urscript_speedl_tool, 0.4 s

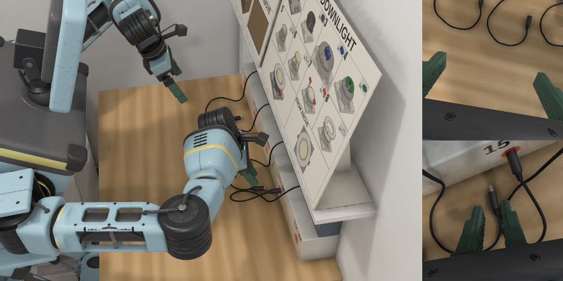R 73 1014 903, 42 91 1, 1 0 -100, 22. L -114 869 1111, 41 91 7, 16 0 -99, 110. Camera 1067, -2 70 72, 100 3 0

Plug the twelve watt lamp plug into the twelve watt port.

speedl(in_tool([-0.010, -0.005, 0.085, -0.01, -0.01, -0.03]), a=5) # right
rq_move(205) # right
speedl(in_tool([0.000, 0.000, 0.000, 0.00, 0.00, 0.00]), a=5) # left
rq_move(0) # left
